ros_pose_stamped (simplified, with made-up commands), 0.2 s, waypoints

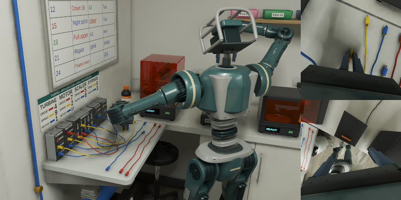R 334 -250 427, 0 0 -100, 0 -100 0, 110. L 499 334 16, 42 -28 -86, -55 -83 0, 12. Base. Camera -1064 913 773, 85 -41 -33, -42 -91 2
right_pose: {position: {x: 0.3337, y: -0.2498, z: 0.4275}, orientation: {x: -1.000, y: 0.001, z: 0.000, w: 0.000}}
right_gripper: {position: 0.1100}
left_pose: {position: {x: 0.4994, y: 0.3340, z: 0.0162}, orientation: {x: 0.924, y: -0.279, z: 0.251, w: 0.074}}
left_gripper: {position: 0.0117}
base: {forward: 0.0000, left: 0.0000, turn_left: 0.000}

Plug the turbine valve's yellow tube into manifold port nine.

left_pose: {position: {x: 0.4991, y: 0.3357, z: 0.0442}, orientation: {x: 0.931, y: -0.254, z: 0.253, w: 0.067}}
left_gripper: {position: 0.0000}
base: {forward: 0.0001, left: 0.0002, turn_left: 0.000}
